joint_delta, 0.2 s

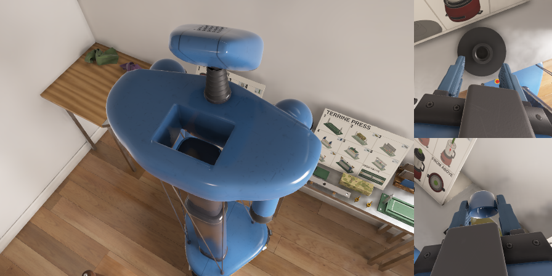R joints -4 -29 129 29 -43 -63, 431 -118 238, 79 38 -47, 59 -67 45, 46. L joints 5 -19 114 14 -78 -40, 382 191 89, 31 -21 -93, -56 -83 0, 60. Torso joints 800. Base. Camera -506 -278 1549, 45 28 -85, 44 -89 -6

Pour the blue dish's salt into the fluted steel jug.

R527482472629565387490 B500500500
